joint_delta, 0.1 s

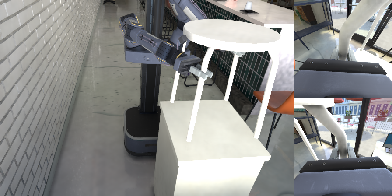R joints -3 85 57 20 -13 16 -69, 875 44 1145, 82 57 -10, 58 -81 9, 24. L joints -56 61 -80 112 42 -14 2, 587 335 1121, 73 60 -33, 61 -79 -9, 24. Torso joints 579. Camera 1589 -289 1504, -84 13 -53, 12 99 5

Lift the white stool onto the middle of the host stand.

R512514503515557479425476 L515508524506497480507476
